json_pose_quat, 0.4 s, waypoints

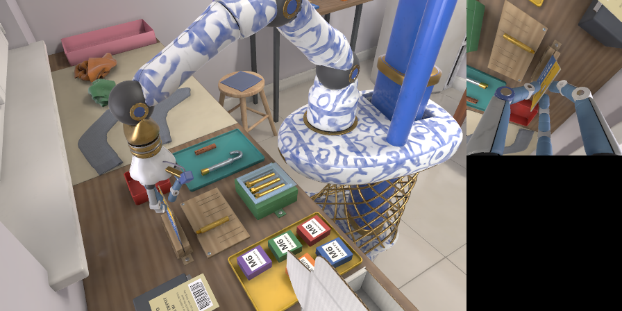R 573 219 146, 1 0 -100, 97 23 1, 15, tips 0 -16 146, 14 8 147, -13 8 147. Base. Camera 494 715 675, -13 -74 -66, -97 24 -8
{"arm": {"position": [0.573, 0.219, 0.146], "rotation": [0.005, 0.621, 0.784, 0.002], "gripper": 0.015, "thumb": [0.000, -0.016, 0.146], "index": [0.014, 0.008, 0.147], "middle": [-0.013, 0.008, 0.147]}, "base": [0.000, 0.000, 0.000]}

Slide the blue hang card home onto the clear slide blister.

{"arm": {"position": [0.573, 0.219, 0.145], "gripper": 0.000, "thumb": [0.000, -0.008, 0.146], "index": [0.006, 0.004, 0.147], "middle": [-0.005, 0.003, 0.147]}}
